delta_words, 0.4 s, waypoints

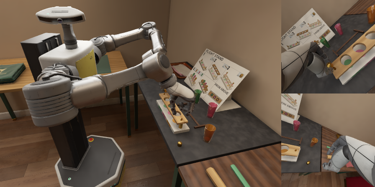R 166 438 545, 0 100 0, 98 0 -18, 19, tips 14 26 134, 16 76 135, 7 47 80, -11 44 71. L 163 560 929, 1 100 0, -100 1 -6, 8, tips 15 -32 134, 18 -64 135, 7 -48 68, -11 -46 60. Base. Camera 670, 0 54 84, 100 0 0

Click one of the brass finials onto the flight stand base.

R right 0 open 1t500501500i500501500m500500500r500500500 L left 7 down 2 near 7 tipaway 0 close 8t502484495i502515494m500500500r500501500 B500500500
